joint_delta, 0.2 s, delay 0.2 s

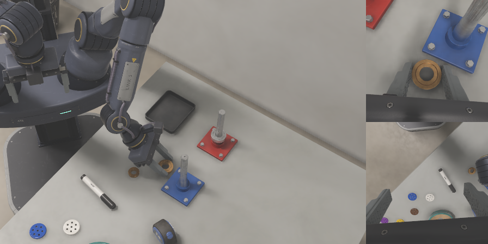R joints -55 27 -13 71 -9 97 43, 376 23 1151, 0 0 -100, 0 100 0, 110. L joints 2 35 6 118 -91 54 -45, 464 308 838, 31 53 -79, 86 -50 0, 45. Torso joints 459. Camera 1245 100 2159, -56 18 -81, 27 96 3

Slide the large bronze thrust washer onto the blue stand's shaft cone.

R500500500500500500500500 L494462510493545511446488
